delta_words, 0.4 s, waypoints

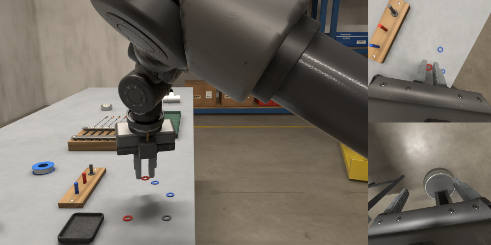R 502 191 561, 0 100 0, 100 0 -2, 110. L -86 271 618, -9 93 37, 97 0 23, 16. Camera 1175, 0 26 97, 100 1 0

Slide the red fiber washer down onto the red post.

R right 0 L left 108 up 18 away 29 tipaway 0 close 16
